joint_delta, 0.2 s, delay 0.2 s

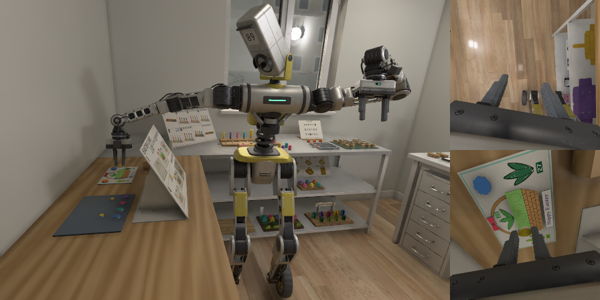R joints 103 133 -115 56 -75 70 -85, -36 -720 67, 21 2 -98, -10 100 0, 24. L joints 133 74 -97 129 -73 95 -134, 346 269 384, 34 -6 -94, -17 -98 0, 60. Torso joints 416. Base. Camera 1126 -290 495, -95 7 -29, 7 100 4

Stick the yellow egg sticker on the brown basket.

R565478450384507504405495 B500500500
